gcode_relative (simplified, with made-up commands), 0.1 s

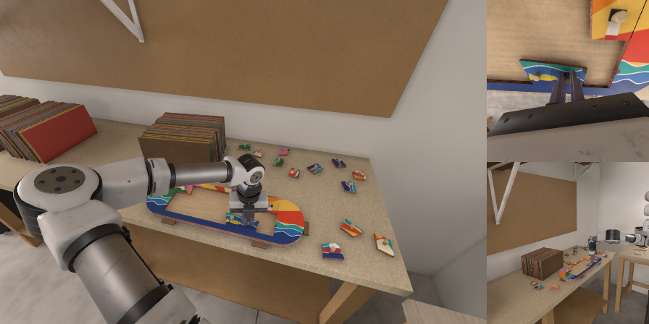R 650 77 36, 0 0 -100, 22 -98 0, 10. Base. Head 11 39. Camera 254 16 606, 77 15 -63, 19 -98 0

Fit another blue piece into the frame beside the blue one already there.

G91 G1 X0.0 Y0.0 Z0.0 A0.0 B0.0 C0.0 S24.2
